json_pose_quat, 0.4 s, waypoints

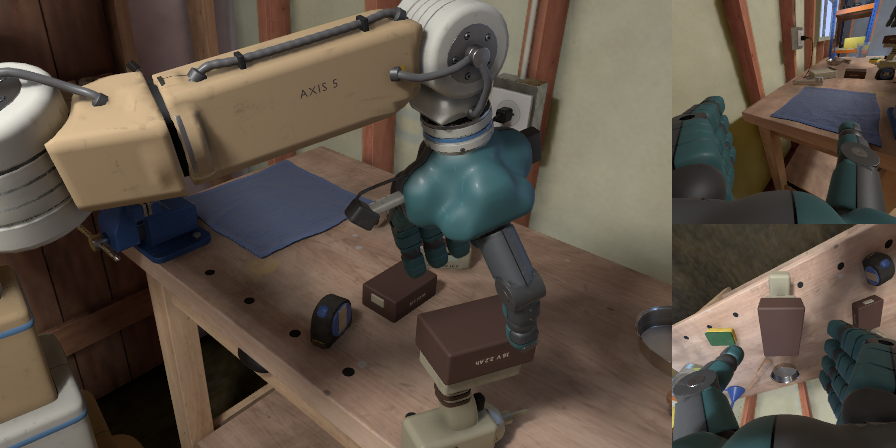R 483 -686 259, 28 -2 -96, 26 97 5, 119, tips 0 -74 180, 43 71 184, 14 71 184, -14 71 184, -43 71 184. L 570 338 120, 64 -75 -15, -76 -64 -8, 156, tips 0 97 180, 43 -93 183, 14 -93 183, -14 -93 183, -43 -93 183. Camera 73 -1015 621, 49 71 -50, 82 -57 -1
{"right": {"position": [0.483, -0.686, 0.259], "rotation": [0.141, 0.131, 0.981, 0.007], "gripper": 0.119, "thumb": [0.000, -0.074, 0.180], "index": [0.043, 0.071, 0.184], "middle": [0.014, 0.071, 0.184], "ring": [-0.014, 0.071, 0.184], "little": [-0.043, 0.071, 0.184]}, "left": {"position": [0.570, 0.338, 0.120], "rotation": [0.248, 0.676, -0.345, 0.602], "gripper": 0.156, "thumb": [0.000, 0.097, 0.180], "index": [0.043, -0.093, 0.183], "middle": [0.014, -0.093, 0.183], "ring": [-0.014, -0.093, 0.183], "little": [-0.043, -0.093, 0.183]}}

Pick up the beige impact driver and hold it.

{"right": {"position": [0.481, -0.688, 0.234], "rotation": [0.141, 0.132, 0.981, 0.008], "gripper": 0.102, "thumb": [0.000, -0.062, 0.181], "index": [0.043, 0.062, 0.184], "middle": [0.014, 0.062, 0.184], "ring": [-0.014, 0.062, 0.184], "little": [-0.043, 0.062, 0.184]}}
